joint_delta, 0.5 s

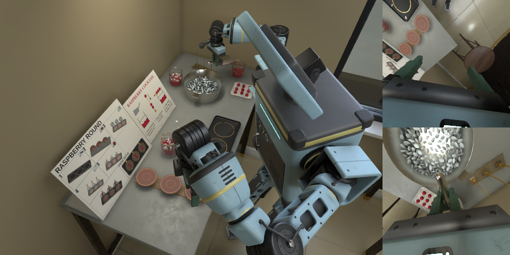R joints 101 127 -92 101 -92 90 -44, 91 -699 1024, -6 -1 -100, 31 -95 -1, 15. L joints 114 35 -70 95 104 -116 65, 440 180 1248, 0 0 -100, 1 100 0, 110. Torso joints 500. Base. Camera 542 608 1970, -16 -66 -74, -98 22 1

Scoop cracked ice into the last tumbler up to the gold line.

R505339501461513517819485 L500501500501500500500500 B500500500
